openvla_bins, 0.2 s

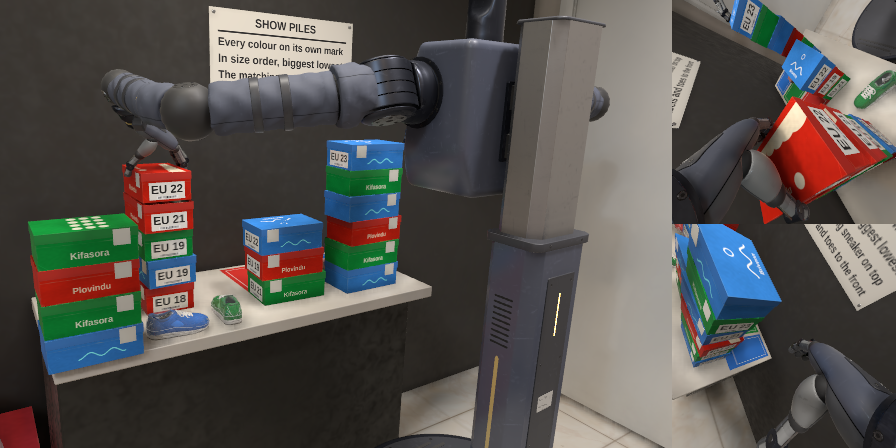R 271 -212 1531, 1 94 34, -93 -12 36, 96, tips 15 -25 116, 21 118 116, 4 120 117, -12 119 113, -27 112 96. L -418 -115 1253, -34 81 48, -80 1 -59, 96, tips 15 15 120, 22 -112 120, 5 -108 125, -13 -107 122, -28 -105 102. Base. Camera 508, 4 -97 -23

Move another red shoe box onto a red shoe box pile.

128 128 128 128 128 128 255 128 128 128 128 128 128 128 128 128 128 128 128 128 128 128 128 130 129 128 128 128 255 128 132 126 128 124 125 128 124 126 128 125 126 128 126 127 128 128 128
